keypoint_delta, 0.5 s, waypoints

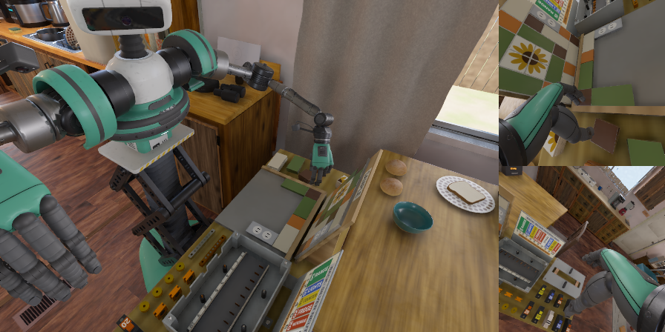R -218 265 163, 0 100 -1, 85 0 -53, 96, tips 15 -12 123, 21 106 124, 4 106 125, -13 107 122, -28 104 102. L 263 688 737, 0 99 11, 3 -11 99, 56, tips 15 -11 124, 24 -82 125, 6 -83 125, -10 -40 66, -22 -39 59. Base. Camera 1556, 1 66 75, 100 -2 0

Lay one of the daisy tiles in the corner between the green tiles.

R500499499499500501499501502 L602500517451507472545494489t500500500i500500500m500500500r500500499l500500500 B500500500
